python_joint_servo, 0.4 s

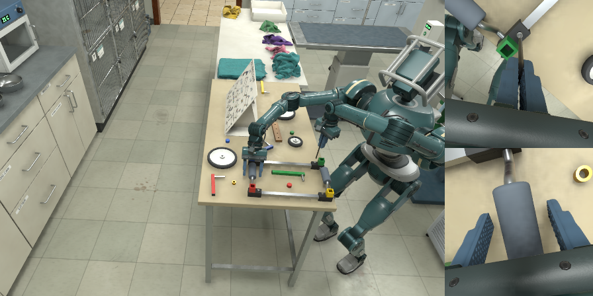R joints 79 32 -78 61 -88 69 -33, 639 -179 861, 22 36 -91, 85 -53 0, 62. L joints 119 -7 -102 96 -62 74 98, 310 -118 967, 1 0 -100, 4 -100 0, 4. Torso joints 329. Base. Camera 1251 627 1882, -37 -66 -66, -89 46 4
right.servo_j([1.370, 0.557, -1.366, 1.060, -1.535, 1.201, -0.573])
right.gripper.move(0.062)
left.servo_j([2.085, -0.120, -1.774, 1.676, -1.085, 1.287, 1.711])
left.gripper.move(0.004)
torso.move(0.329)
base.move(0.000, 0.000, 0.000)

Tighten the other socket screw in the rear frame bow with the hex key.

right.servo_j([1.373, 0.556, -1.366, 1.061, -1.535, 1.203, -0.573])
right.gripper.move(0.016)
left.gripper.move(0.000)
